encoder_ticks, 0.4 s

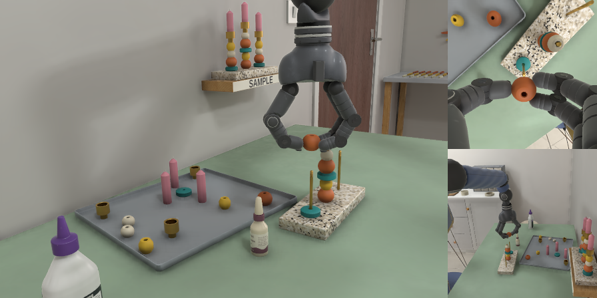R joints 123 50 -120 128 -74 14 -41, 599 -276 151, 0 0 -100, -90 -43 0, 23, tips 0 -25 158, 15 22 160, -15 20 160. Torso joints 473. Base. Camera 461 391 343, 40 -87 -27, -91 -41 -4
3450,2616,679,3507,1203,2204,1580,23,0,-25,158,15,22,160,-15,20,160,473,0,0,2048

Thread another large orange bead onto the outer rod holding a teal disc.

3432,2614,676,3507,1210,2188,1580,8,0,-23,158,15,20,160,-15,19,160,473,0,0,2048
